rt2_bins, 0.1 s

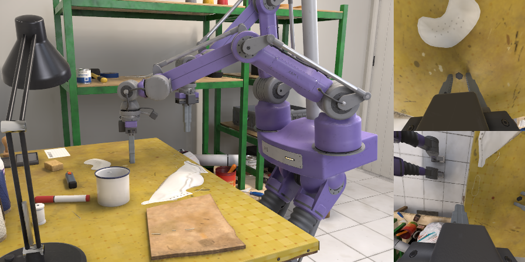R 323 -177 93, 0 0 -100, 100 3 0, 0. L 545 -153 12, 0 0 -100, -23 -97 0, 32. Camera 860 1038 384, -42 -88 -22, -90 43 0

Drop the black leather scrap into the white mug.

0 128 128 128 128 128 128 253 128 128 128 128 128 128 255
